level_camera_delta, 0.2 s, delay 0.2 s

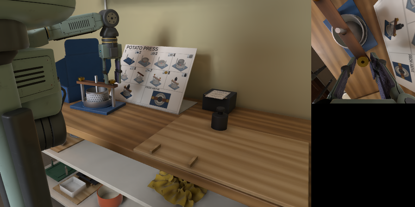R -189 215 944, 0 100 0, 85 0 52, 38. Base. Camera 356, 0 33 94, 100 0 0

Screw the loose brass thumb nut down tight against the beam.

R500500500500391500479 B500500500
